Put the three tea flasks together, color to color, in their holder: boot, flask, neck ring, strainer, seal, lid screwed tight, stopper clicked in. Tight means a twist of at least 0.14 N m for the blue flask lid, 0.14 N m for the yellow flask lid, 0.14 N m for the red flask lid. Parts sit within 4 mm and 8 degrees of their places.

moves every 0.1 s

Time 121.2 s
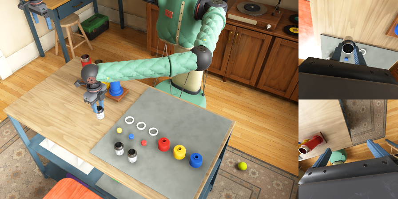C545 R349689593500600500420500560110e374659712 L440729468500600499552501585035e561682497

L484480548e496485502
L483480549e493483503
L483479549e491481505
L484481548
L484480549
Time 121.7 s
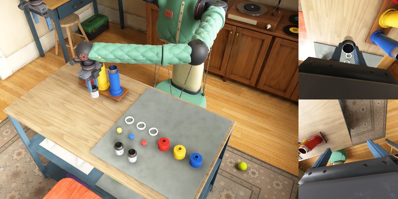C545 R349689594500600500420500560110e374659712 L431717494500600499552500585035e556675500

L484477549
L485478548
L485479547e484482509
L484478548e481480511
L484477548e479480513
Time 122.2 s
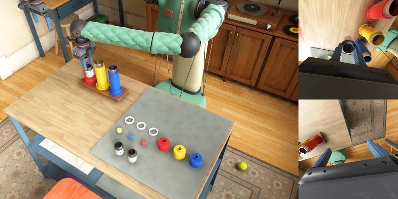C545 R349688593500600500420500560110e374658712 L423705517500600500552501585035e547668504

L484480548e479484514
L483480548e476483516
L483482549e476484517
L484486548e475486518
L486493543e477488517
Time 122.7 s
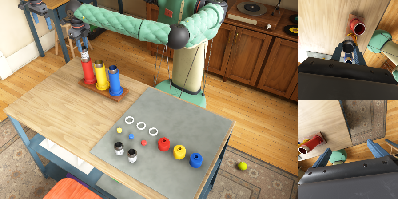C545 R349689594500600500420500560110e374658711 L414695545500600500552500585035e534661512

L489501535
L492508527
L494512517
L496513510
L498512505
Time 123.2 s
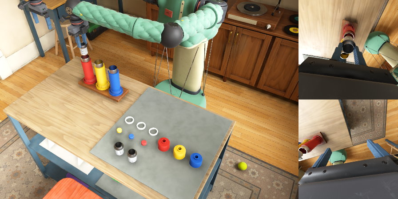C545 R349689593500600500420500560110e374658711 L410699557500600500552500585035e528662516

L499510501
L500509500
L500507499
L500506498
L500505498
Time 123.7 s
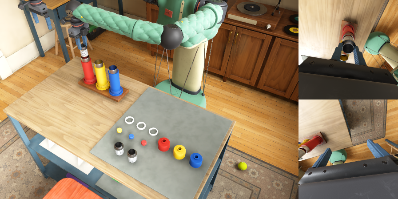C545 R349689594500600500420500560110e374658711 L410702557500600500552500585035e527664516

hold
hold
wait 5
L501502498
L501503498
L501506498
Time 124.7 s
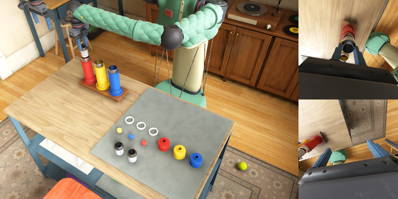C545 R349689594500600500420500560110e374658711 L410703557500600500552500585035e528665516

L500510498
L500517498
L500522498e499504500
L500528498
L500525498
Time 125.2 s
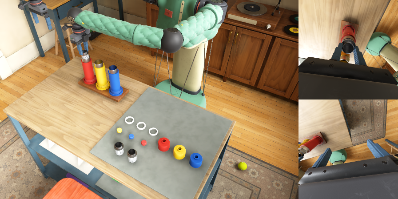C545 R349689593500600500420500560110e374658711 L410712557500600500552500585035e528668515

L501520499
L500513499
L500507499
hold
hold
hold
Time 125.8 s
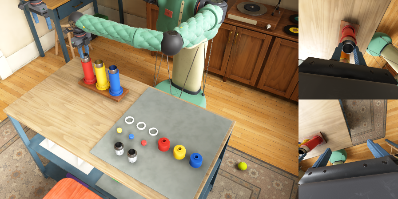C545 R349689594500600500420500560110e374658711 L410716557500600500552500585035e528672514

L500502498500500500511
hold
hold
hold
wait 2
L500499499
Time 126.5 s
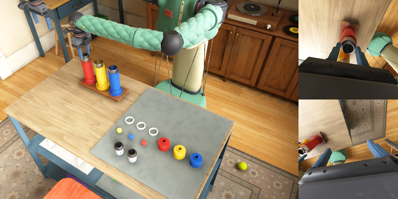C545 R349689594500600500420500560110e374658711 L410716557500600500552501585046e528672514

L500494499
L502486494
L506479486
L511480473501500500505e514484493
L516488459e522487488
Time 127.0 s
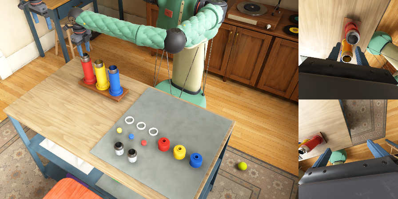C545 R349689594500600500420500560110e374658711 L413707550500600500552500585049e531668513

L520497449
L522505446
L521510448
L522514447
L521515449e526502487
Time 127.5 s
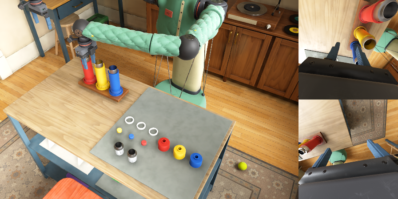C545 R349689593500600500420500560110e374658711 L425711524500600501552500585051e546671504

L521516448
L521515448
L522515447
L522515446e526503490
L521515447e522500492
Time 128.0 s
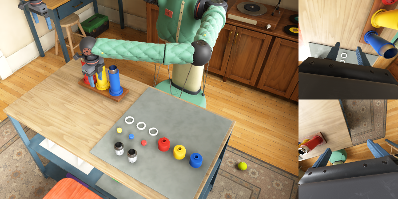C545 R349689593500600500420500560110e374658711 L436718497500600501552500585051e560675498

L521513448
L522514448
L522514447
L521515447e519501495
L521515448
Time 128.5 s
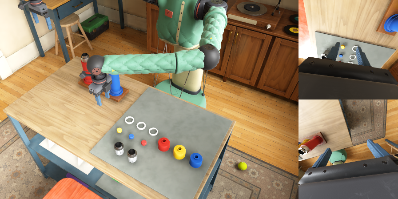C545 R349689593500600500420500560110e374659711 L448724470500600501552500585051e569678495

L521514448
L521516448
L521517448e511502497
L521518449
L520519450
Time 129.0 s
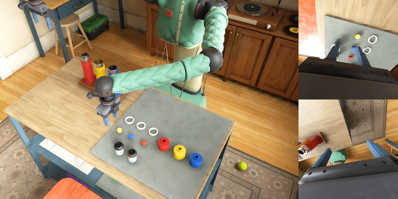C545 R349689593500600500420500560110e374658712 L459731445500600501552499585051e573682494

L518521455
L515520461
L511518471
L507517480
L505516486e505500498
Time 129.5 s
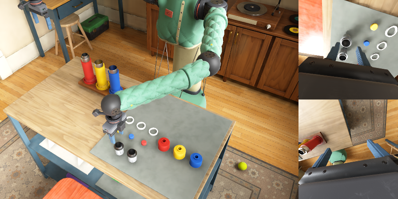C545 R349689593500600500420500560110e374658712 L466740429500600501552500585051e571687494

L503514491
L502511494
L501511496
L500508497
L499507498
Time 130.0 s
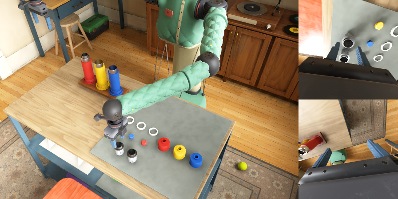C545 R349689593500600500420500560110e374658712 L467744427500600500552500585051e571689495

L500506499
L500505499
hold
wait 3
L500503498
L500504498
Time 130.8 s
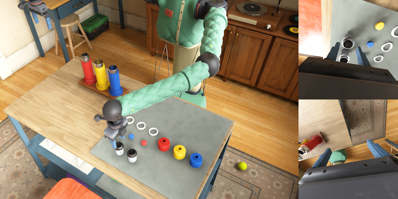C545 R349689594500600500420500560110e374658712 L467745427500600500552500585051e571689495

hold
L499503499
hold
hold
L500505498
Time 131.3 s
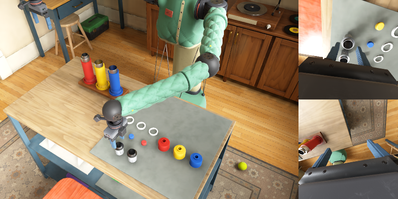C545 R349689594500600500420500560110e374658712 L466746427500600500552500585051e570689495

L500508498
L499513499
L499516499
L500515498
L500511498
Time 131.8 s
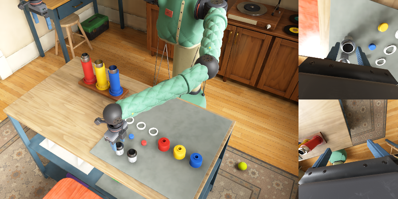C545 R349689593500600500420500560110e374658712 L466751427500600500552500585051e570692495

L500506498
hold
L500502498500500500473
hold
hold
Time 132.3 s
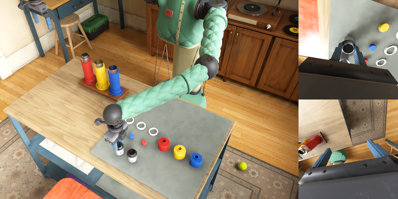C545 R349689594500600500420500560110e374658712 L466752427500600500552500585035e570693495

hold
L500502499
L500497499
L500490501
L497480509e510482496
L494473520
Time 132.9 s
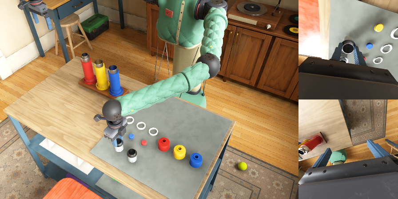C545 R349689593500600500420500560110e374658712 L466746430500600500552500585035e571690494

L490470533
L487472541
L486474547
L485476549e508484498
L485478550e505483499
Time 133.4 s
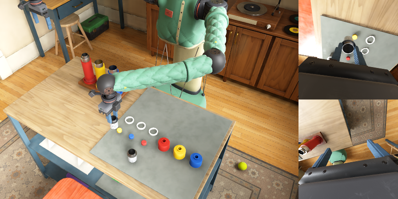C545 R349688593500600500420500560110e374658712 L458730454500600500552501585035e576683493

L485478550e503483500
L485480550
L485478550
L485478550
L485478551e492483503
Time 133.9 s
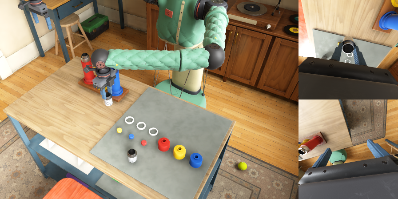C545 R349689594500600500420500560110e374658712 L450718480500600500552501585035e574677494

L486478549e490481504
L485477550e488481505
L485477550
L485477549
L486476549
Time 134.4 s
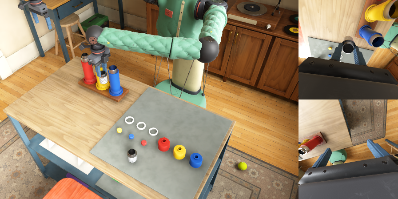C545 R349689594500600500420500560110e374658712 L442705507500600500552500585035e567669497

L486477549e480481509
L485479550e478478511
L485481551e476480512
L486488548
L487494544
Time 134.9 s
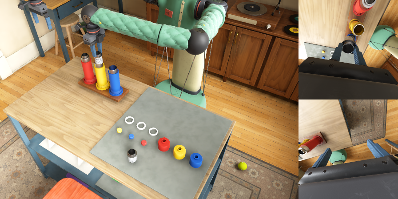C545 R349689594500600500420500560110e374658711 L434695534500600500552500585035e555662502

L490503534
L493510525
L495513515
L497513508
L499512503
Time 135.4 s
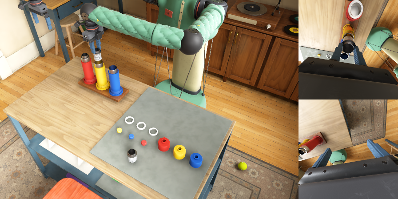C545 R349689593500600500420500560110e374658711 L431699544500600500552500585035e549663504

L500511501
L500508499
L500506498
L500504498
L500503498
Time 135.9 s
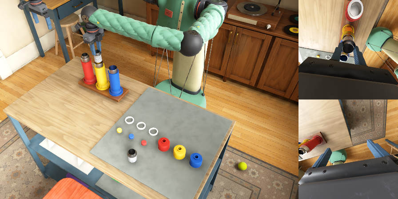C545 R349689594500600500420500560110e374658711 L431702544500600500552500585035e549665504

hold
L500502499
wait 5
L500501498
hold
hold
hold
L500502499
L500503499
L500506499e500494501
